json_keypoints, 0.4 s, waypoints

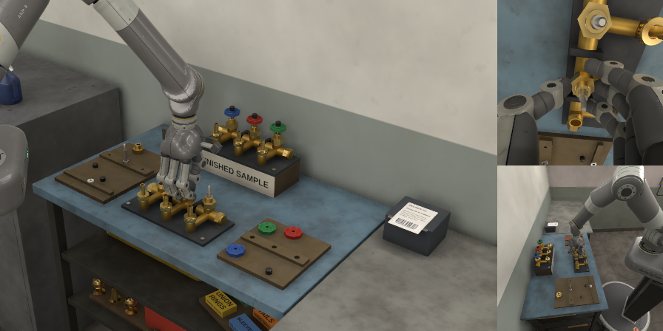R 527 150 69, 0 0 -100, -71 -70 0, 27, tips 0 -23 176, 30 14 176, 0 28 179, -30 13 176. Base. Camera 324 -1283 917, 22 85 -48, 97 -24 2
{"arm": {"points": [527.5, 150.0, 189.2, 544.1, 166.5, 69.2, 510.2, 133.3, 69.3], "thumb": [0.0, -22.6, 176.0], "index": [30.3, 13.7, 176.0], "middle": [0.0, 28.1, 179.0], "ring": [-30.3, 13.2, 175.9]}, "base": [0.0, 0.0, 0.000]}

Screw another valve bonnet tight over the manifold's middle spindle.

{"arm": {"points": [526.7, 151.4, 189.1, 537.6, 162.3, 69.0, 515.3, 138.3, 69.2], "thumb": [0.0, -11.4, 171.9], "index": [30.3, 13.8, 175.9], "middle": [0.0, 10.2, 174.0], "ring": [-30.3, 13.7, 176.2]}, "base": [-0.1, 0.0, 0.000]}
